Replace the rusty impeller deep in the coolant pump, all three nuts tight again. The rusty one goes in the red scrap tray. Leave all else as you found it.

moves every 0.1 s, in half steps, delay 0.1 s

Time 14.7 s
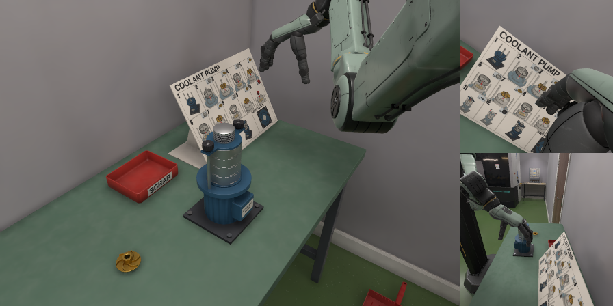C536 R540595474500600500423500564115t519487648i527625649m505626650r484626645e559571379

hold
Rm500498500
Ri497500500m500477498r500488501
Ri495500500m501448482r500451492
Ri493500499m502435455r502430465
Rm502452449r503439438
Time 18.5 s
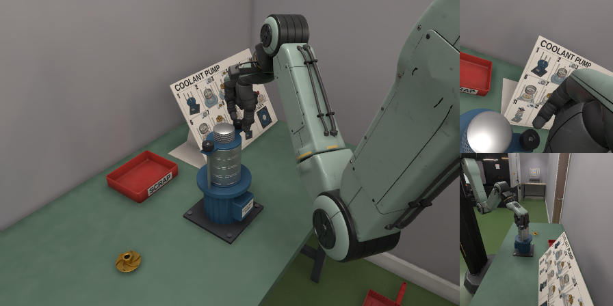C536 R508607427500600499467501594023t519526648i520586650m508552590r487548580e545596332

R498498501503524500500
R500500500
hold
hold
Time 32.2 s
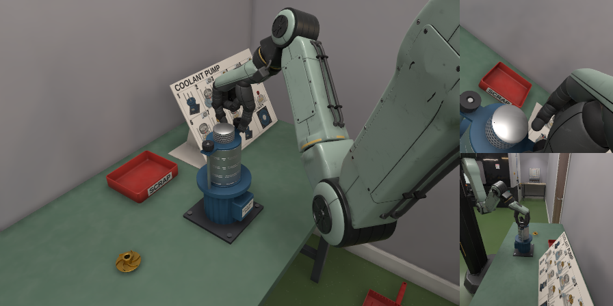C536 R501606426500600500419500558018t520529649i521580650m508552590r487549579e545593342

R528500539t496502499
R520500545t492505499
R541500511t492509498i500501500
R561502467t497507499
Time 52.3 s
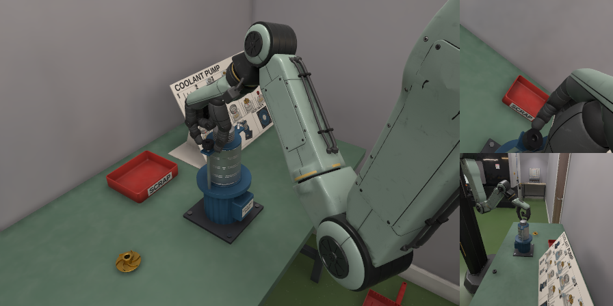C536 R490607403500600500419500558017t519531648i520582650m508552590r487548579e546597324

R508500458
R479500476i500493499
R442500520i500489499
R455500543i500494499
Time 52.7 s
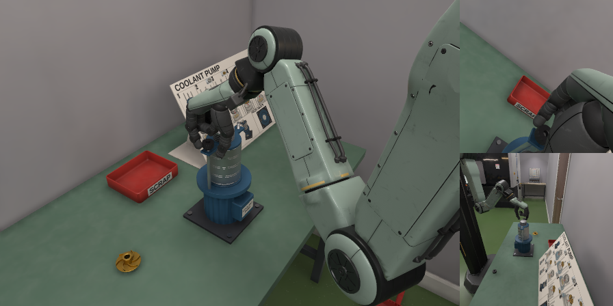C536 R490607398500600500419500559019t519531648i520586650m508552590r487548579e548598320

R506502536i500499500
R530500535t499501500i500501500
R522500547t493504499
R529500528t492507499
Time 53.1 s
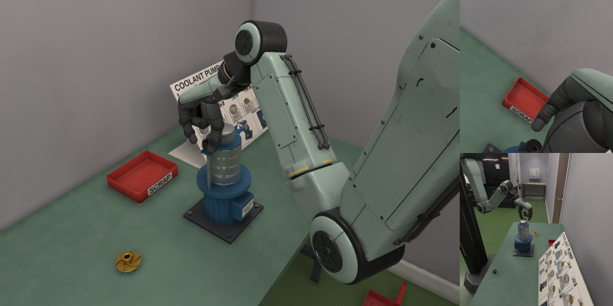C536 R487607405500600500419501559023t525524650i520581650m508552590r487548579e545597327

R558500483t495510498
R542500457t499503500
R493498462t502500500
R471498464
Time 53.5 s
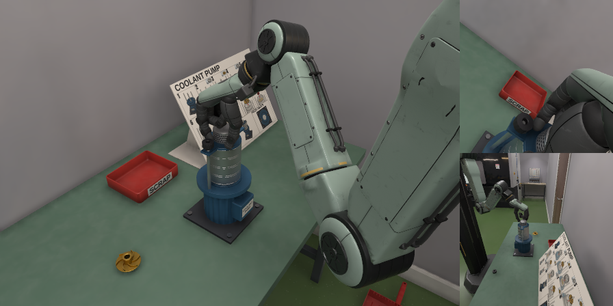C536 R496607405500600500419500559016t517532648i520583650m508552590r487548579e548597324

R480502452t502499500i501493499
R469502474i501489499
R442500517t500499500i502486498
R458498541i501494499
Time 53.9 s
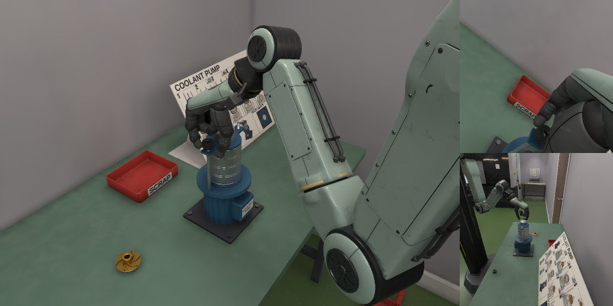C536 R489607398500600500419500559019t520531648i520585650m508552590r487548579e548598320

R506500536i500501500
R529500536
R522500547t493503500
R531500526t492507499
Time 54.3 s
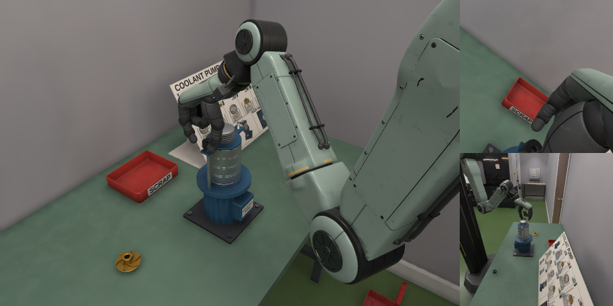C536 R488607407500600500419501559025t524523649i521582650m508552590r487548579e544596329

R558500483t495510499
R543502458t500503499
R493500462t502500500
R471500464
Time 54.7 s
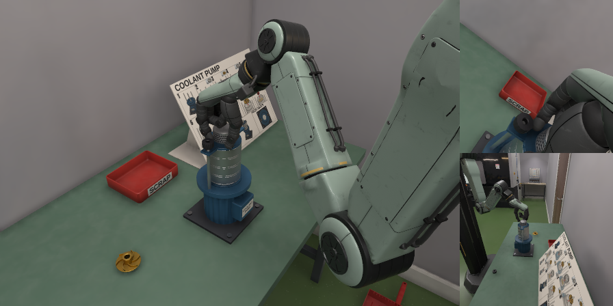C536 R496607404500600501419499559018t518531648i519585650m508552590r487548579e548598323

R477502452i501494499
R469502474i501489499
R444500519i501488499
R458498543i500496499
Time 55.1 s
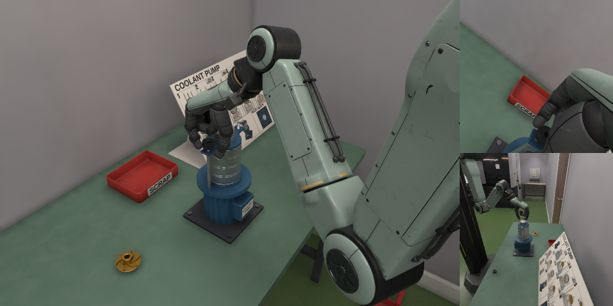C536 R488607399500600500419500559018t519530649i520582650m508552590r487548579e546597323

R506500536i500501500
R534502517
R532500498t494504499
R518500494t496504499
